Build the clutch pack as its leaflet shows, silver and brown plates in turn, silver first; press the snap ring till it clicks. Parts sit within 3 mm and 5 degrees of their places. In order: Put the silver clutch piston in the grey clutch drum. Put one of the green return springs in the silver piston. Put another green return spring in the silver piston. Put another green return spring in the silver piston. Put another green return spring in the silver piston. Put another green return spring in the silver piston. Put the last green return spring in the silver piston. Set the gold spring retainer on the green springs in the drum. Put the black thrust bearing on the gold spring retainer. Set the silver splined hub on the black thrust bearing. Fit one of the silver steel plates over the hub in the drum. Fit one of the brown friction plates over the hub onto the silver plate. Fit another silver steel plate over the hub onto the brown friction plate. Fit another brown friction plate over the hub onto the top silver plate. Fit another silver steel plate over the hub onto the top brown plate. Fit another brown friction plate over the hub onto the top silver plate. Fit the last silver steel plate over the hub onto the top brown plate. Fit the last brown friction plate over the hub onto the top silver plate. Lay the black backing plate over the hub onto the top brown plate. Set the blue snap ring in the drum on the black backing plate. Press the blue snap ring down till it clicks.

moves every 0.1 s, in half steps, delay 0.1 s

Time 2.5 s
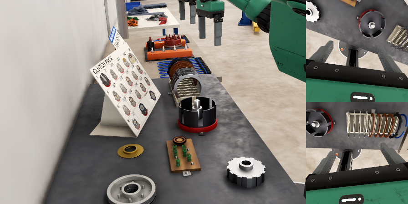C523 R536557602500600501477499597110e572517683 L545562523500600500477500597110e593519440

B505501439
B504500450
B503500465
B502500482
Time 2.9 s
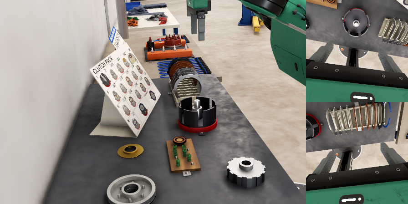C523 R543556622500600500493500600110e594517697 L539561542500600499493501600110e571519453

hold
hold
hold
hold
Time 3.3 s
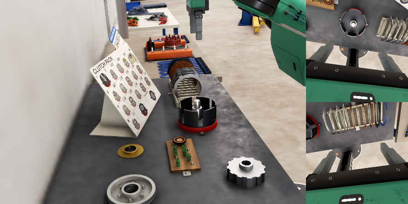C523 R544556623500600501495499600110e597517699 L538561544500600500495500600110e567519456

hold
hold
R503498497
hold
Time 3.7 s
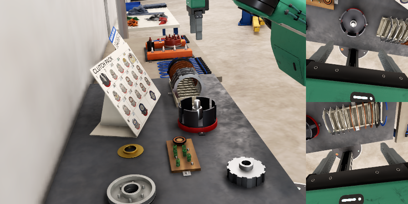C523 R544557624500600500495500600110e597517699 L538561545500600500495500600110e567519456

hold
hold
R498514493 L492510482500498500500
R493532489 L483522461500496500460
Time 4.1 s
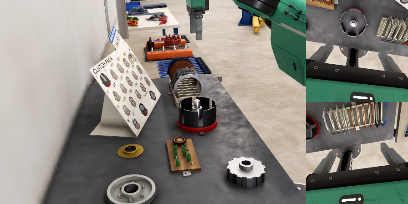C523 R544557624500600500495500600110e597517699 L538561544500600500495500600110e567519456

R488558481 L468538437500494500460
R482576474500500500460e469514491 L458550420500492500468
R480588473500500500460e466516487 L454556412500490500500
R480588473500500500460e461518483 L454554412500490500500
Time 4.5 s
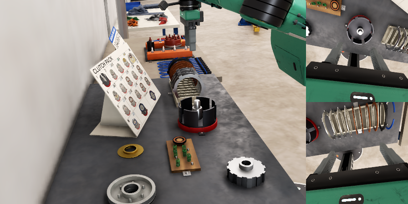C523 R541570620500600500495500600095e593519698 L530570531500600499490501600068e569525448

R482588474499500502460e460520483 L455554415500490500500
R481588476499500502460e458520480 L455554415499490502500
R479588475497500501471e458524480 L455554415499490502500
R479582475 L455554415500492500500
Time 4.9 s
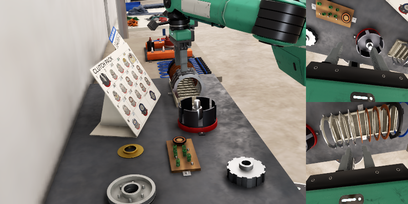C523 R536590614500600501495499600017e585523694 L520582513500600500483500599068e573533437

R484564481 L453554414500492500500
R492544486 L455554415499490502500e514530473
R498520493500502500500 L455554417499490502500e513526477
R503504499 L455552417499490502500
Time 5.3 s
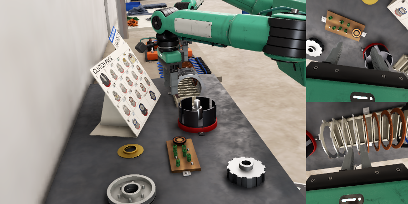C523 R533603611500600500495500600016e579528691 L510594494500600500476500597068e577541429

R502498501 L455554415499490502500
L455554415500490500500
L453554416500490500500
L453554416499490502500
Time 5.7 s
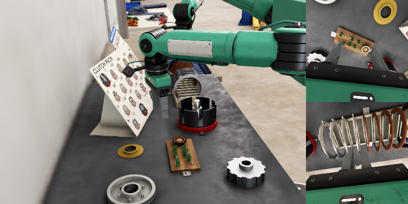C523 R533603611500600500496500600016e578528690 L500606476501600500470500595068e579547426

L455554417499492502500
L455554417499492502500
L455554417499490502500e484526513
L455554417499490502500e475528521
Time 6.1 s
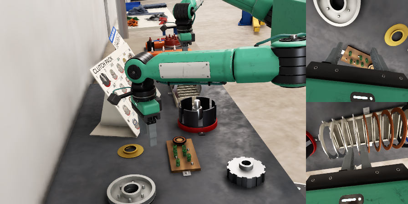C523 R533603611500600500496500600016e578528691 L490618458500600500463500593068e578554425

L452552418499490502500e472532528
L455550421499492502500e466536534
L465540435499492502500e470530534
L475526454
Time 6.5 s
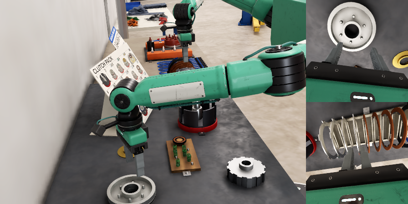C523 R533603611500600500496500600016e578528691 L481629441501600500457500590068e574560430

L487512478
L498502495
hold
hold
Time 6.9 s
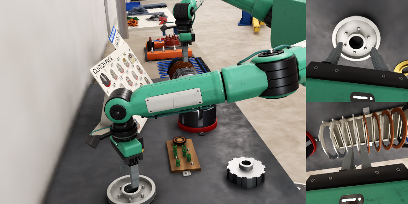C523 R533603611500600500496500600016e578528691 L478632436500600500456500590068e571562433

hold
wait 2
R504498501 L503496503
hold
hold
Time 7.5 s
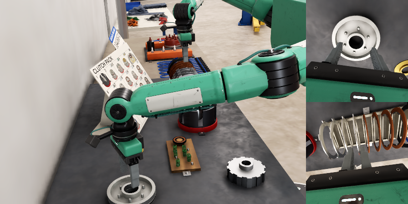C523 R533603611500600500496500600016e578528691 L478632437500600500456500590068e571562433

hold
L503510499500498500500
L503526497
L503536497
L501538496
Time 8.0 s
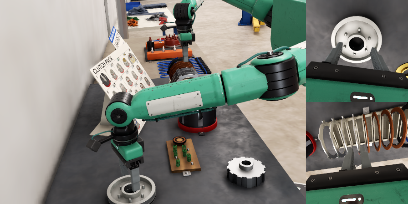C523 R533603611500600500496500600016e578528691 L478636436500600500455500589068e571564433

L503532499
L502520501
hold
L504500501
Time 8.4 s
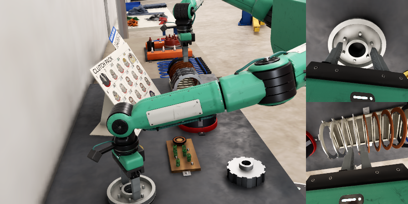C523 R533603611500600500496500600016e578528691 L478642436500600500455500589068e570567434

L504498501500500500470
hold
hold
hold
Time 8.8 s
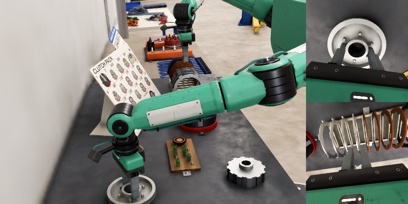C523 R533603611500600500496500600016e578528691 L478642436500600500455500589052e570567434

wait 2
L502478501
L505456504
L511434515
L522424532
L536438558500498500500
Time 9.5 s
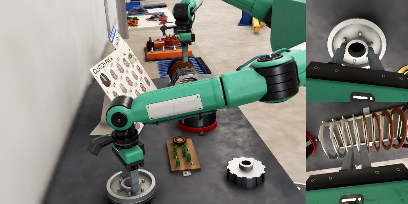C523 R533603611500600500496500600016e578528691 L479636437500600500455500589052e572564432

R504498501 L547460580
L553476593501498498500
L554478593501496498500
L554478593e509482493
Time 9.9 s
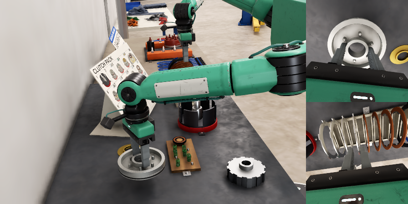C523 R533602611500600500496500600016e578528691 L487627452500600500454500589052e577558426

L556478594500498500500e503480499
L556478596500498500500e499482504
L554478595
L554476595503496499500
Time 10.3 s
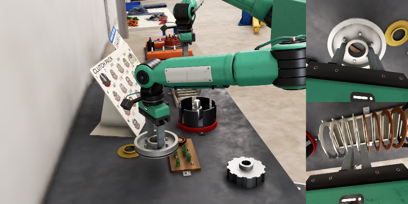C523 R533603611500600500496500600016e578528691 L498623471500600499452501588052e579554425

L556478596
L554478595500498500500
L554478593500498500500
L554478593500496500500e477484528
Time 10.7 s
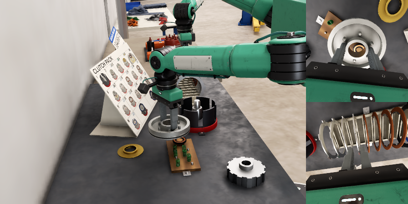C523 R533603611500600500496500600016e578528691 L509619491500600500450500587052e577552427

L554478593e472484534
L554478593500498500500e471482538
L556480594501498498500e469484542
L554484593
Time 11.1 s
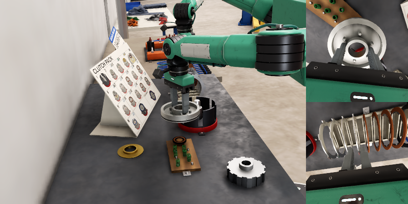C523 R533603611500600500496500600016e578528691 L520616510500600499448500586052e572548433

L555488591500498500500
L555492591500496500500
L553496586
L539504562
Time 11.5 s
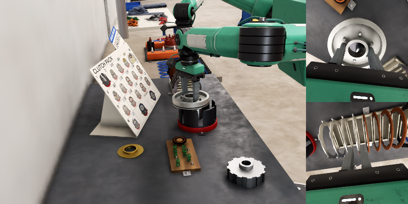C523 R533603611500600500496500600016e578528691 L531614530500600499446501584052e565546444

L521512534
L509508510502498501500
hold
hold
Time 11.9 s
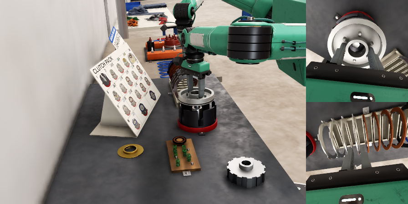C523 R533603611500600500496500600016e578528691 L536616539500600500446500584052e561547450

hold
hold
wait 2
L501498496
hold
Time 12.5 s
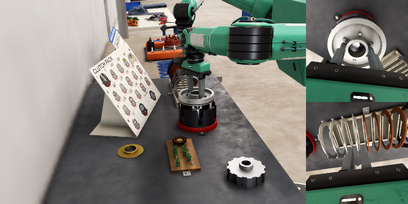C523 R533603611500600500496500600016e578528691 L536616539500600500445500584052e561547450

hold
hold
L504500500
L504504500
L505512498
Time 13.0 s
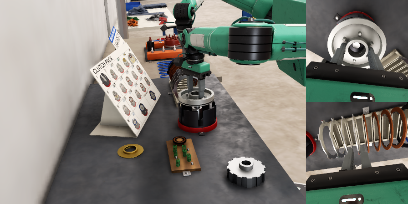C523 R533603611500600500496500600016e578528691 L536616539500600500445500584052e561547450

L505516498e499510497
L503522497e497510501
L503524499e497510503
L503532499e496516505
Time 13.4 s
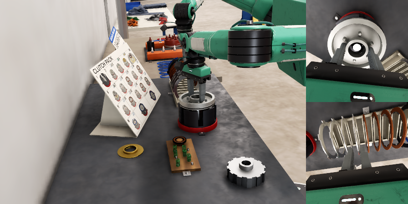C523 R533603611500600500496500600016e578528691 L537621539500600500445500584052e561549450

L501542498
L501546498
L501544498
L501534496
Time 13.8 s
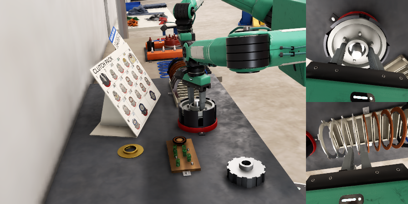C523 R533603611500600500496500600016e578528691 L537629539500600500446500584052e560553450

L501524498
L501510498
hold
L501496498
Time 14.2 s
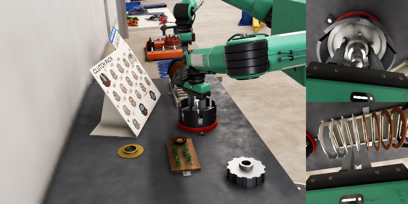C523 R533603611500600500496500600016e578528691 L537636539500600500446500584052e559557451

hold
L501498498500500500510
hold
hold
hold
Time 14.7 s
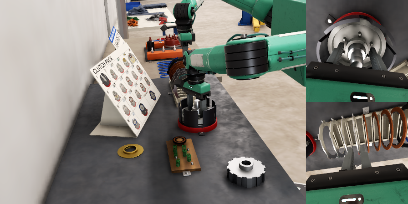C523 R533603611500600500496500600016e578528691 L537636539500600500446500584062e559557451

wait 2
L503476499
L503450497
L501424492
L496414481500500500460e515452484
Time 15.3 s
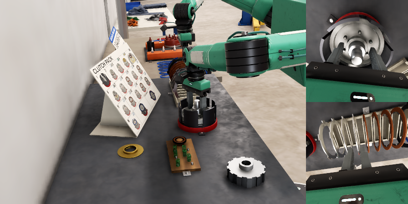C523 R533603611500600500496500600016e578528691 L537631539500600500446500584062e560555450

L485436454
L476470422
L469500401
L466514393
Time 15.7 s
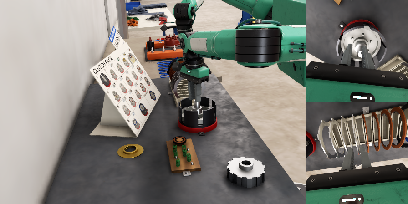C523 R533603611500600500496500600016e578528691 L534618530500600500446500584022e565548442

L466522391
L468524394e545514442
L467524395e542510452
L465524395
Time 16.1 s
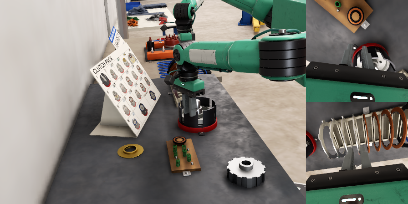C523 R533603611500600500496500600016e578528691 L526622507501600500446500584022e575552429

L465526395
L465524395
L467524395
L468522398499502502500
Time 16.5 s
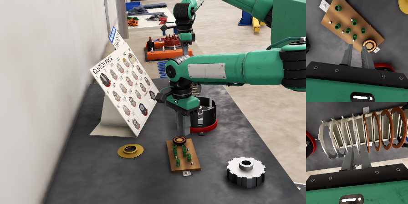C523 R533603611500600500496500600016e578528691 L519628485501600500446500584022e584555420

L474518417e516508487
L482514440e509502493
L490506470
hold
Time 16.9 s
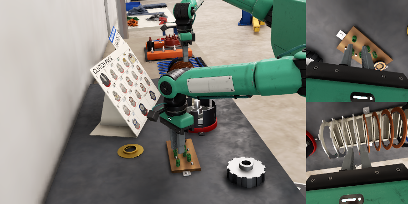C523 R533602611500600500496500600016e578527691 L513632467500600500446500584022e589557416

L502496501
hold
hold
hold
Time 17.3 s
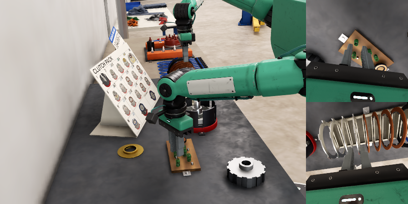C523 R533603611500600500496500600016e578528691 L512633465500600500446500584022e589557416

L501498503
R502498501
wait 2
L503506499
L503516499
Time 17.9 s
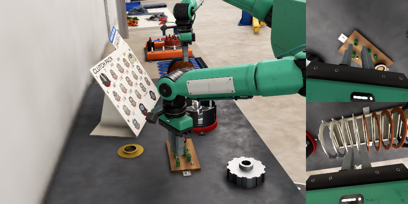C523 R533602611500600500496500600016e578528691 L512633466500600500446500584022e589557416

L503526499
L503528499
L503522499
L503512499
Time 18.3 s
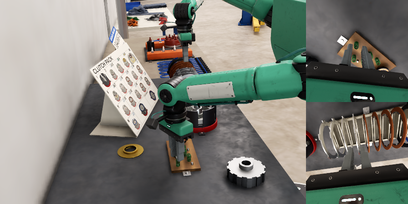C523 R533602611500600500496500600016e578528691 L512638465500600500446500584022e589559416

L502504501
hold
hold
L502498501500500500478
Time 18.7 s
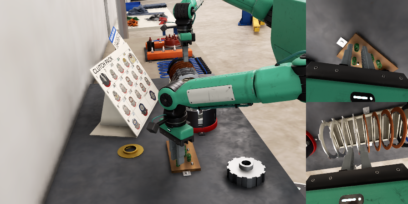C523 R533602611500600500496500600016e578528691 L512640465500600500446500584022e589560416

hold
hold
hold
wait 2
L502478501
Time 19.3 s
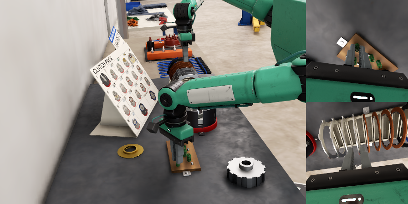C523 R533602611500600500496500600016e578528691 L512640465500600500446500584011e589560416

L502456505
L506436519
L512432537
L518446565
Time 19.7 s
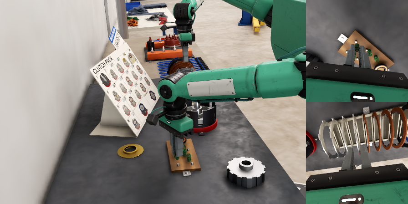C523 R533602611500600500496500600016e578528691 L513632467500600500446500584011e589557416

L524464588e469482527
L526476602e461478535
L528478602
L529478603
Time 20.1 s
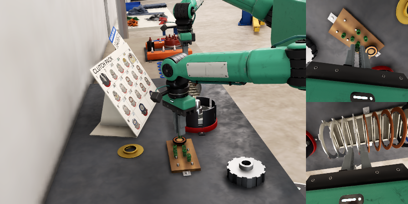C523 R533603611500600500496500600016e578528691 L517624483500600500446500584011e584553420

L529476605
L528478602
L528478602
L528478602e454482560
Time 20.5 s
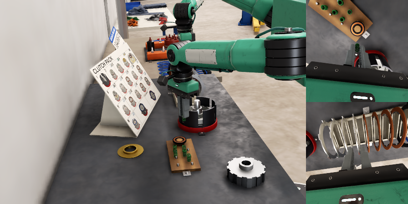C523 R533602611500600500496500600016e578528691 L522619505500600500446500584011e575550429

L528478602
L526480600
L525490593
L517526558
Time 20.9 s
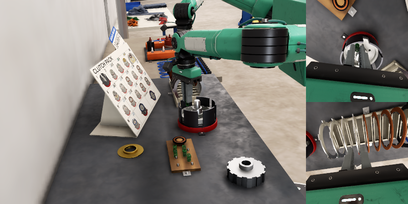C523 R533603611500600500496500600016e578528691 L527615527500600500446500584011e566547442

L507562520
L503568497
L502548494
L501524496
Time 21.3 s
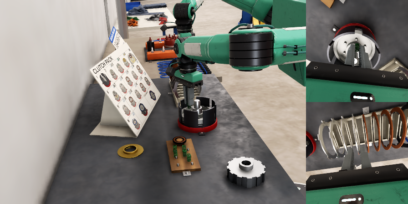C523 R533603611500600500496500600016e578528691 L529625534500600500446500584011e561552448

hold
hold
hold
L503498499
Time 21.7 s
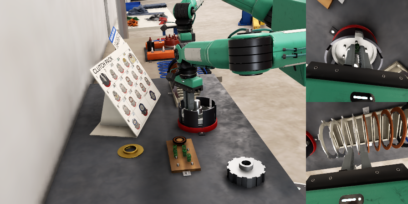C523 R533603611500600500496500600016e578528691 L529628534500600500446500584011e561553448

hold
hold
L503498497
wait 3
L501504498
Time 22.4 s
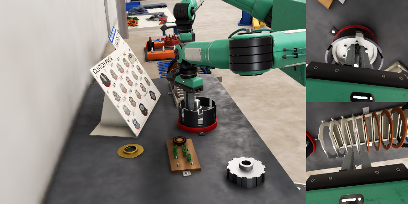C523 R533603611500600500496500600016e578528691 L529628534500600500446500584011e561553448

L501512498e498498506
L501518498e496504505
L501520498
L503516499
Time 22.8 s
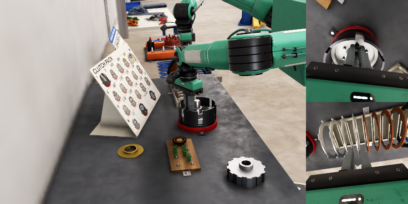C523 R533602611500600500496500600016e578528691 L529630534500600500446500584011e561554448

L503514497
L501504498
hold
hold
L503500499499498502511
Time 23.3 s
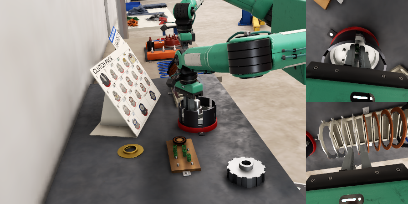C523 R533603611500600500496500600016e578527691 L529633534500600500446500584011e561555448

hold
L503498499500500500500
hold
hold
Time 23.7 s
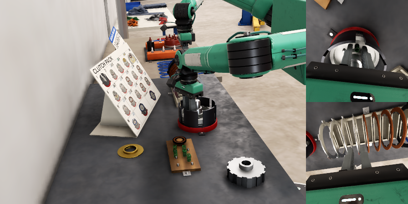C523 R533603611500600500496500600016e578527691 L529633534500600500446500584022e561555448

hold
L503478499
L501454498
L498428493500502500500
L496422483500506500500
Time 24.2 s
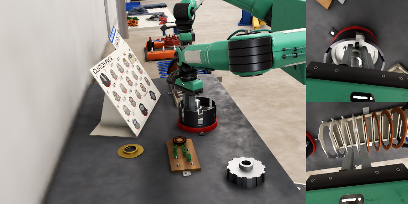C523 R533603611500600500496500600016e578527691 L529629534500600500446500584022e561553448

L484452451500518500500
L472494417500530500500
L465520399500534500500e537514441
L464528397500536500500e538514446
